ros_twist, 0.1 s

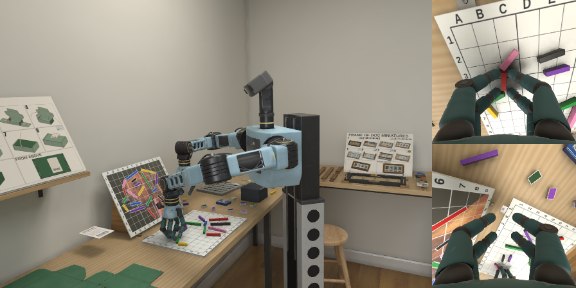R 395 -242 116, 0 1 -100, -97 26 0, 26, tips 19 -21 131, 19 21 132, -19 20 131, -19 -20 131. L 480 47 23, 0 0 -100, -77 -64 0, 11, tips 18 13 131, 19 -14 131, -19 -13 131, -19 12 131. Base. Camera 530 1320 585, -18 -97 -15, -98 19 -4

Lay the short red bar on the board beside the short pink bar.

right_twist: {linear: {x: 0.000, y: 0.000, z: 0.000}, angular: {x: 0.00, y: 0.00, z: 0.00}}
right_gripper: {position: 0.026}
right_thumb: {thumb_x: 0.000, thumb_y: 0.000, thumb_z: 0.000}
right_index: {index_x: 0.000, index_y: 0.000, index_z: 0.000}
right_middle: {middle_x: 0.000, middle_y: 0.000, middle_z: 0.000}
right_ring: {ring_x: 0.000, ring_y: 0.000, ring_z: 0.000}
left_twist: {linear: {x: 0.018, y: -0.020, z: 0.111}, angular: {x: 0.00, y: 0.00, z: 0.00}}
left_gripper: {position: 0.026}
left_thumb: {thumb_x: 0.000, thumb_y: 0.000, thumb_z: 0.000}
left_index: {index_x: 0.000, index_y: 0.000, index_z: 0.000}
left_middle: {middle_x: 0.000, middle_y: 0.000, middle_z: 0.000}
left_ring: {ring_x: 0.000, ring_y: 0.000, ring_z: 0.000}
cmd_vel: {linear: {x: 0.000, y: 0.000}, angular: {z: 0.00}}
